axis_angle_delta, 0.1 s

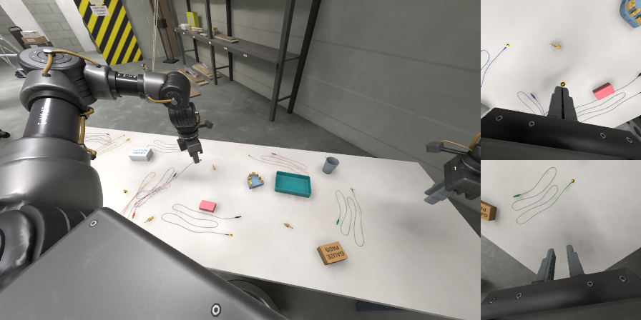R 593 -358 192, 0 0 -100, 97 -24 0, 22. L 455 401 129, 0 1 -100, -58 -82 -1, 1. Base. Head 26 46. Camera 123 35 603, 62 31 -72, 44 -90 0

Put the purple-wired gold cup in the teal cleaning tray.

right position: 0.0 0.0 0.0; rotation: 0.27 -0.40 0.88 0.1
left position: 2.3 -6.2 0.0; rotation: -0.13 0.05 -0.99 5.1; gripper: 0.0
base: 0.0 0.0 0.0
